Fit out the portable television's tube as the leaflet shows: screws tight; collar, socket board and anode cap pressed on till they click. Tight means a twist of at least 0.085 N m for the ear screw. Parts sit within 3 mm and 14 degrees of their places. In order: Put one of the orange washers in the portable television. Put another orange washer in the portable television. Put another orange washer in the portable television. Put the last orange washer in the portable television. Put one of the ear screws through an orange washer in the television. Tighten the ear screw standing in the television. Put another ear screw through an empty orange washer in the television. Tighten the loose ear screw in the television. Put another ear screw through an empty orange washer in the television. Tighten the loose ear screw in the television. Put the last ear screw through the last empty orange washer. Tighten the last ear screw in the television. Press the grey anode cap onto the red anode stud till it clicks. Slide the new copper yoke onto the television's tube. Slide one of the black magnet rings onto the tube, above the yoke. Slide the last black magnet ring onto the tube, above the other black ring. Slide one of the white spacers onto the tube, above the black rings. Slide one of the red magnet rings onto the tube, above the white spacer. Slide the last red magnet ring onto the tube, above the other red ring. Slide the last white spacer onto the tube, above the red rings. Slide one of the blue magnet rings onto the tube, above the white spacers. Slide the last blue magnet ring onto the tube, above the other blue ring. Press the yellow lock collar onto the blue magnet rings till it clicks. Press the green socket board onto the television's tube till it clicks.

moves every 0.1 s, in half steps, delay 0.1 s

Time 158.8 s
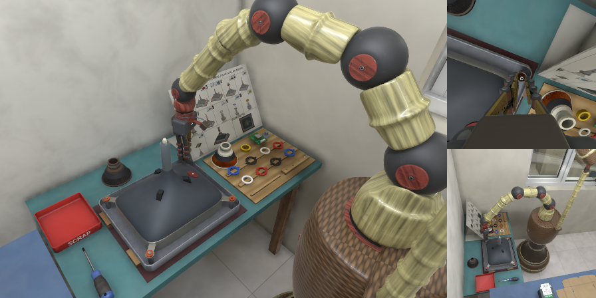C539 R473691475500600500519500598015e531547425

R503496507501376498500
R501496506501376498500
R498496506502374501500
R496496507502374501500
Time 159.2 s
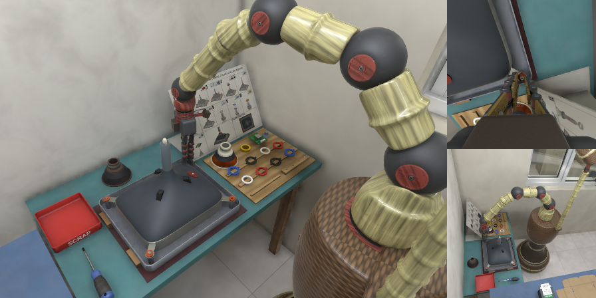C539 R473691476500600500436500577015e531548426

R497496505502376501500
R496496502500376500500
R496496499500376500500
R496498499502376501500
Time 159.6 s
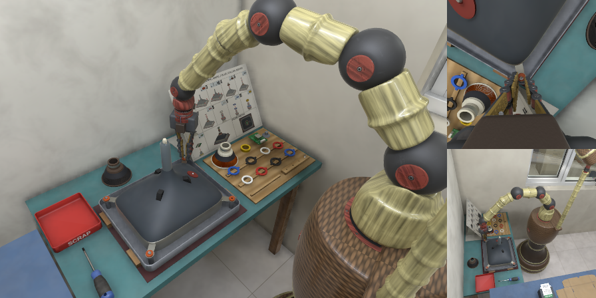C539 R472691477500600500401500488015e530549426

R497500498502384501485
R499498497502424501500
R501498498500468500500
hold
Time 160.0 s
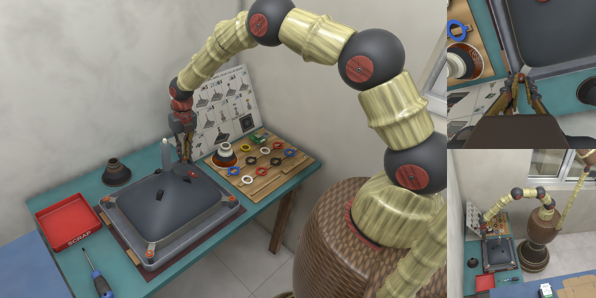C539 R471691477500600500416500446013e530549426

hold
hold
hold
hold
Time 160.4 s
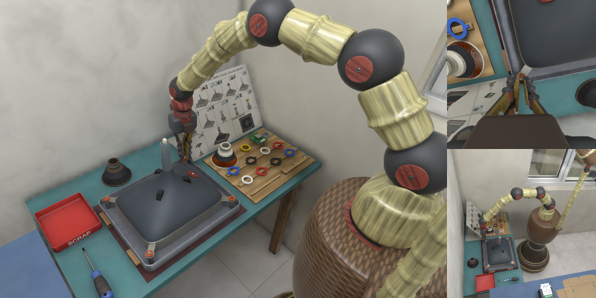C539 R471691477500600500416500446008e530549426

hold
hold
R504496501500550500500
R507496500500598500500
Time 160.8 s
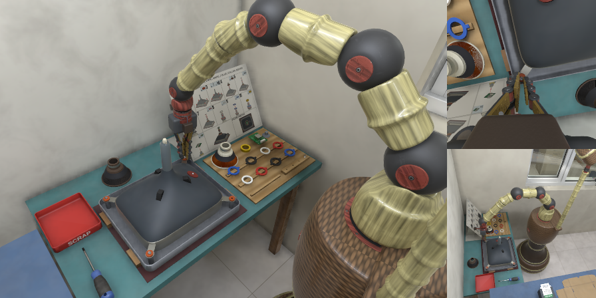C539 R471691477500600500410500456008e530549426

R509496501500624500500
R508496498500624500500
R509496497499624502500
R508496496499624502500
